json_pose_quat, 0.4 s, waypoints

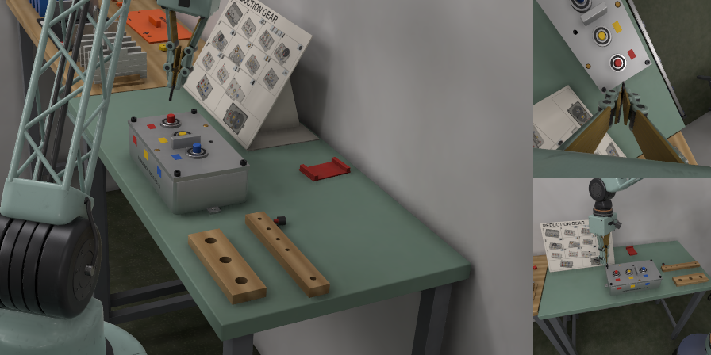R 704 -439 169, 6 13 -99, 61 78 14, 4. Base. Camera -1006 161 869, 80 -39 -46, -41 -91 5
{"arm": {"position": [0.704, -0.439, 0.169], "rotation": [0.005, 0.325, 0.943, 0.071], "gripper": 0.004}, "base": [0.000, 0.000, 0.000]}

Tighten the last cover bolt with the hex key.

{"arm": {"position": [0.707, -0.500, 0.158], "rotation": [0.000, 0.359, 0.926, 0.116], "gripper": 0.000}}
